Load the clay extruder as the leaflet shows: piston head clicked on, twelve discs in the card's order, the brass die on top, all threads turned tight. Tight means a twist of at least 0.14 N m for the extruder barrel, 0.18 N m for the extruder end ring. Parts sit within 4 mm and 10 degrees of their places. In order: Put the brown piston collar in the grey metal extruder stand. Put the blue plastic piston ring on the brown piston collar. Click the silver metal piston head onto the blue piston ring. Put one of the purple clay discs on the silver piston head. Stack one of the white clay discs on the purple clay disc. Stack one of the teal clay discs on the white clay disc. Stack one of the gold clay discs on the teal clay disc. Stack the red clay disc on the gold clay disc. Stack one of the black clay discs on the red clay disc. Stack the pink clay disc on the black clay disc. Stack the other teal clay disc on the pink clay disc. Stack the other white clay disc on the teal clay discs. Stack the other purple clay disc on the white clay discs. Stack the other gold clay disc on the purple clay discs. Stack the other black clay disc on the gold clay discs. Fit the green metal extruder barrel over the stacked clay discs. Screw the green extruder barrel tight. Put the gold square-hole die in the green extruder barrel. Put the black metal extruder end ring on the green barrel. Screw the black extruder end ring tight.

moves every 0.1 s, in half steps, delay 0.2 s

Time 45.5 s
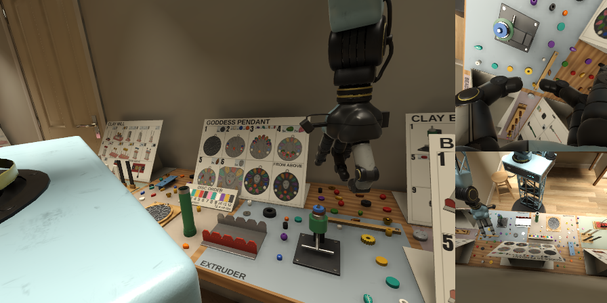C516 R565555360503600503506496600027t500474657i530620661m500524660r470624658e523388309

R580542600503440495500i500503497
R573544603505440493500
R564548608505440493500i500503497
R557550609505442496500i500507494
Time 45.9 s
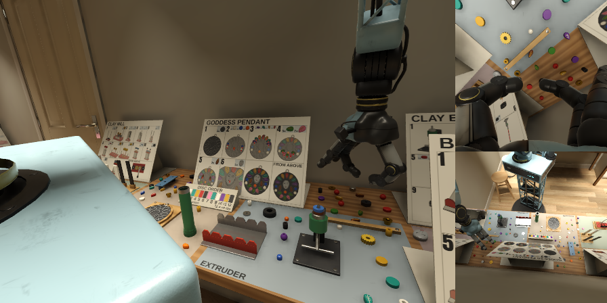C516 R586563381503600506457496590027t500474657i530618662m500524660r470625657e543409314

R547550609505446496500i500507494
R537548604505450496500i500508493
R526542590505458496500i500503497
R517538574505466496500
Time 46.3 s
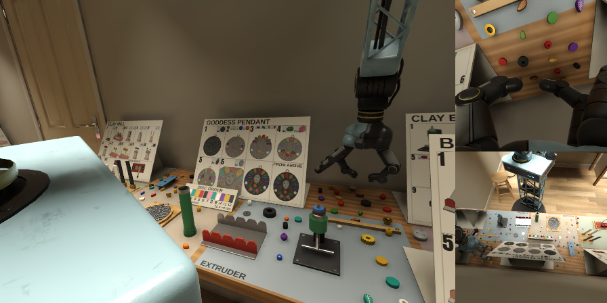C516 R596572401501600508427495568027t500474657i530622660m500524660r470625657e553426319

R511530554506476498500
R505522537504484499500
R503512519
hold
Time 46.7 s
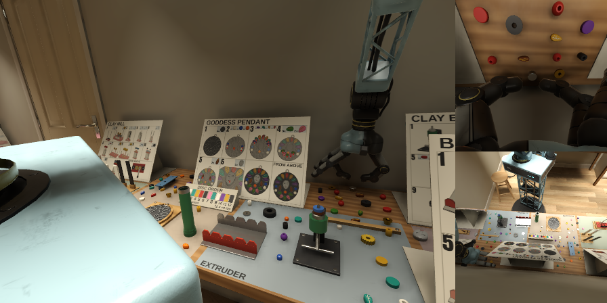C516 R601581417500599511411495546027t500474657i530625657m500524660r470625657e558444327

hold
hold
hold
R498504501
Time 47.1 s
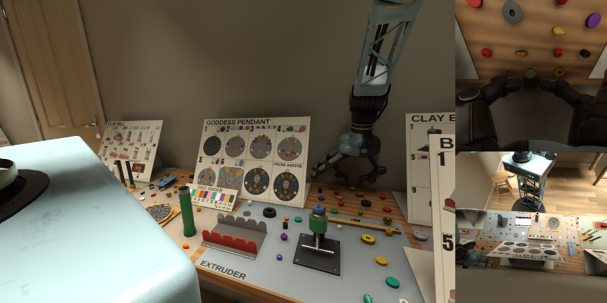C516 R601582419500599512411494545027t500474657i530625657m500524660r470625657e558445327

R497508503
R497512503
R498512504
R498512501
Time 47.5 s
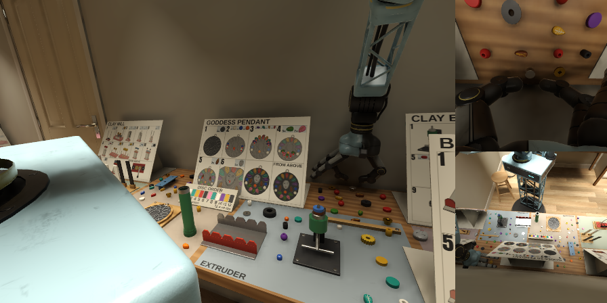C516 R601583419500599512411494545027t500474657i530625657m500524660r470625657e558446328

R498512501
R500510500
R500510500
R500510500
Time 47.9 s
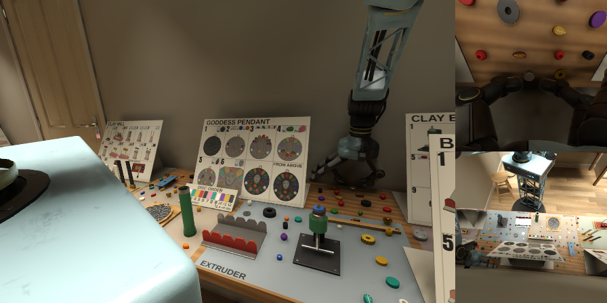C516 R600585420500599512411494545027t500474657i530625657m500524660r470625657e558447328

R500512500
R500512500
R500512500
hold
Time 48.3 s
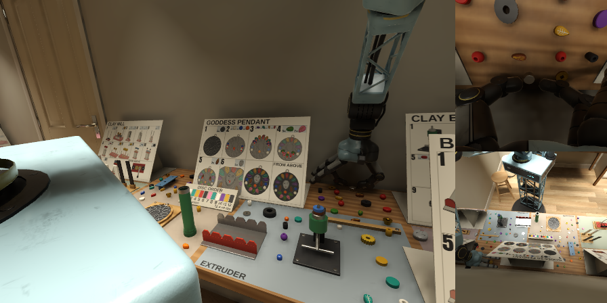C516 R600587420500599512411494545027t500474657i530625657m500524660r470625657e558449329

hold
hold
Rt500503500m500497500
Rt500505500m500495500
Rm500495500
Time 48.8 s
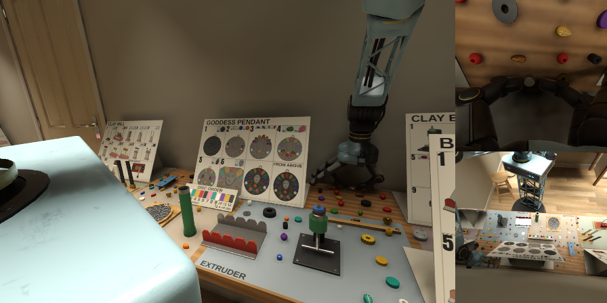C516 R600589420500599512411494545027t500474657i530625657m500524660r470625657e558450329

Rt500504500m500495500
Rm500495500
Rt500503500m500495500
Rt500503500m500495500
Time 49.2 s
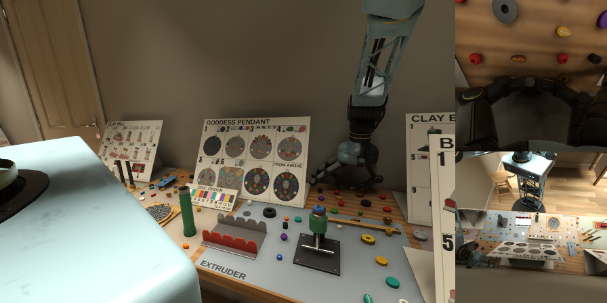C516 R600589420500599512411494545016t500479658i530625657m500518660r470625657e558450329

Rt500499500m500499500
R500502500t500501499i500497503m500497498r500497502
Ri500493506r500493506
Rt500502499m500496498r500493506
Ri500495504r500494505
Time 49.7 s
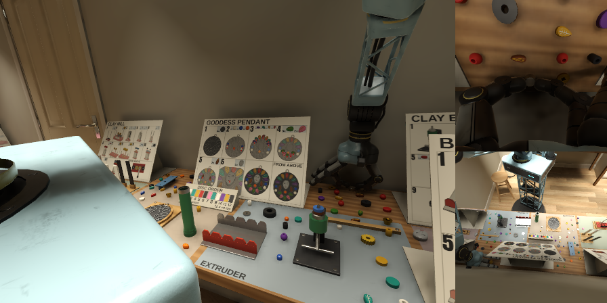C516 R600589420500599512411494545013t500479658i530624657m500515660r470624658e558450329

R499496498i500495504r500493505
R499482496i500494504
R498466488500504500500r500495503
R494448474500512500500
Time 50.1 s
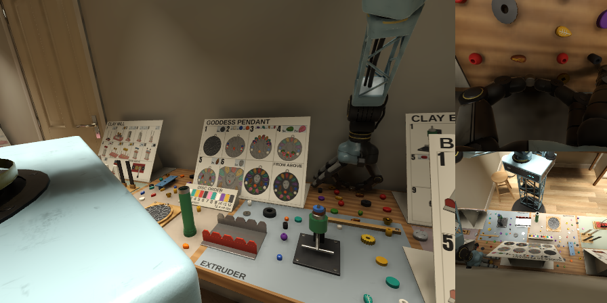C516 R600589420500599512411494545013t500479658i530617663m500515660r470616664e558450329

R487438453500522500500i500498501
R482432429500532500500
R474434410498540501500
R465438402498546501500
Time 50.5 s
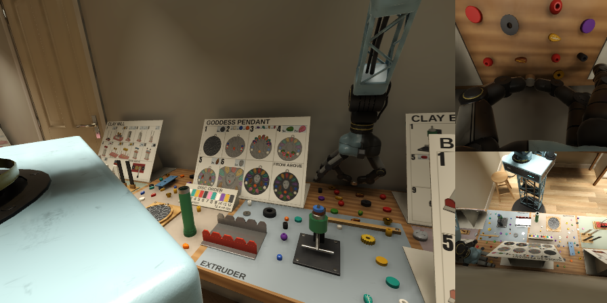C516 R599578413502599512416495554013t500479658i530611667m500515660r470611667e555433323

R455442399498552501500
R448448397498554501500
R443452397498554501500
R435458400498556501500
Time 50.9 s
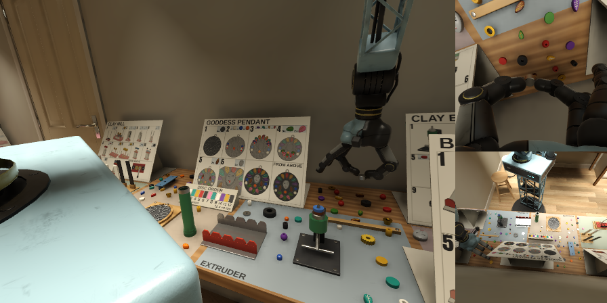C516 R591565392506599511440495580013t500479658i530611667m500515660r470611667e544410315

R426462405498558501500
R419466412497558503500
R413468417497558503500
R406472422497558503500
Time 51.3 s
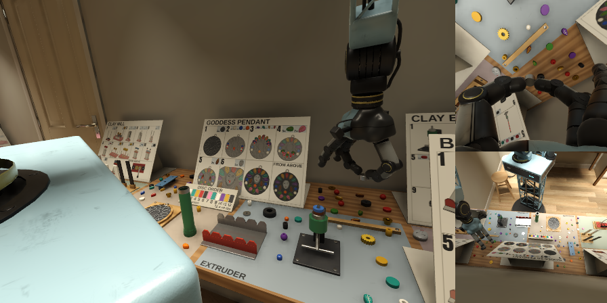C516 R579557374510599509472494596013t500479658i530611667m500515660r470611667e531396312

R403478430498556501500
R403484440498550501500
R412490451497544503500
R426496460497538503500
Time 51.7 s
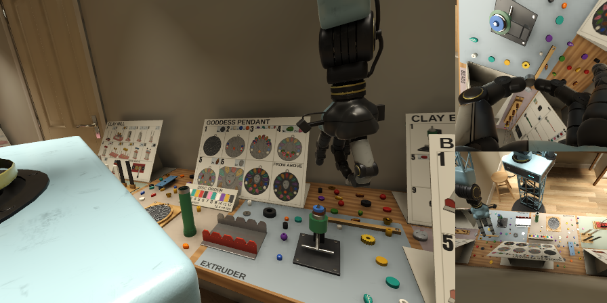C516 R561552357512599504513494599013t500479658i530611667m500515660r470611667e512383311

R440504472497530503500
R459512482498518501500
R477514491498510501500
hold
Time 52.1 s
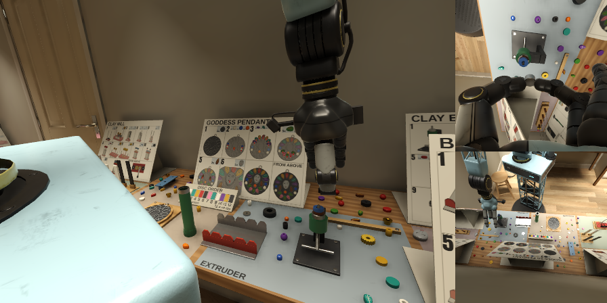C516 R544551348511599500542495591013t500479658i530611667m500515660r470611667e499377314

R497502500
hold
hold
hold
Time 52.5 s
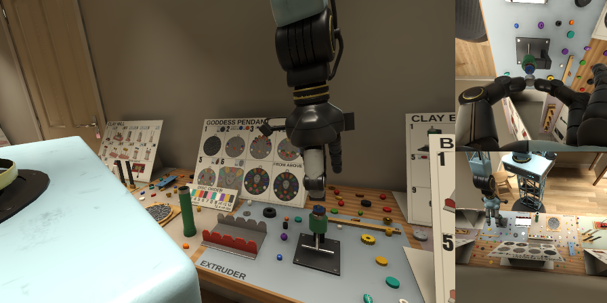C516 R542552347511599499545496589013t500479658i530611667m500515660r470611667e498378315

R500506500
R499510498
R497512500
R498512501
R500512500
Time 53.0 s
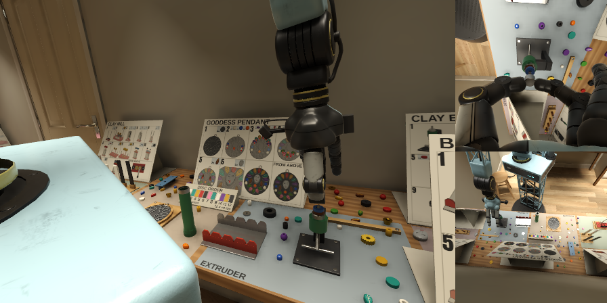C516 R541554347511599499544496589013t500479658i530611667m500515660r470611667e499379316

R500512500
R500510500
R500510500
R500512500
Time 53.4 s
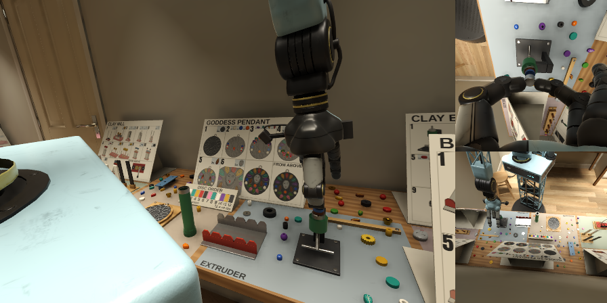C516 R541556347511599499544496589013t500479658i530611667m500515660r470611667e500380318

R500512500
R500512500
R500498500
hold
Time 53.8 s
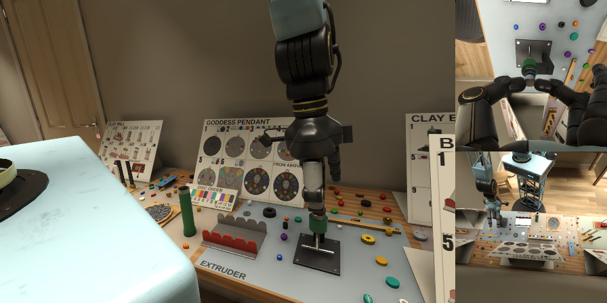C516 R541558347511599499544496589013t500479658i530611667m500515659r470611667e501381319

hold
hold
hold
hold
R500502500t500504498
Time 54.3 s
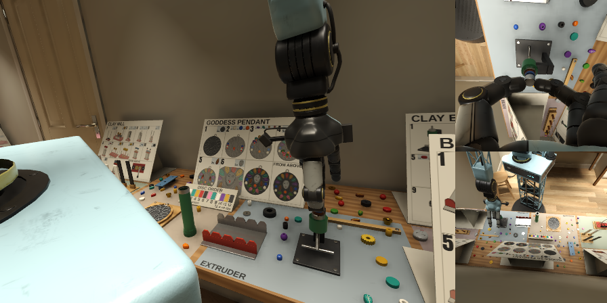C516 R541557347511599499544496589013t500479658i530611667m500515660r470611667e501381319

Rt500506497i500499501m500492496r500499501
Rt500509495i500495503m500487493r500495503
R500504500t500510495i500492505m500486493r500493504
R500506500i500492505r500492505
R500508500i500492504r500493504
R500510500i500492504r500493504
R500512500i500493503r500493504
